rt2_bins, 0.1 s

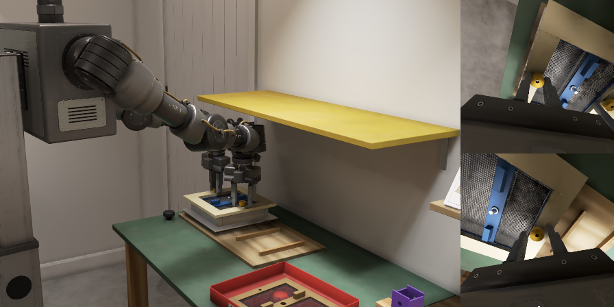R 616 -57 856, 0 0 -100, 56 -83 0, 41. L 635 119 856, 0 0 -100, 3 -100 0, 25. Base. Camera -463 -1445 1456, 58 78 -24, 80 -60 0

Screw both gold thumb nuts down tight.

0 128 128 128 128 128 128 159 128 128 128 128 128 128 252 128 128 128
